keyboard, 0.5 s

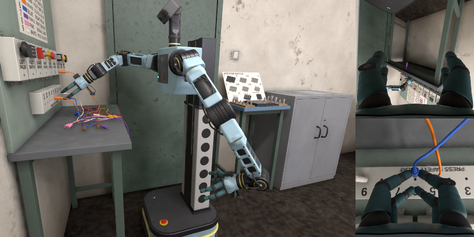R -608 149 1107, -76 59 -27, 33 0 -94, 8, tips 19 -12 130, 19 13 131, -19 5 128, -19 -6 128. L 150 497 805, -83 39 41, -39 12 -91, 112, tips 19 66 131, 19 -66 131, -19 -66 131, -19 66 131. Base. Camera 1101, 1 24 97, 100 -2 0

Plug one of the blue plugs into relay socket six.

R> a8 r1 s3 j1 x8
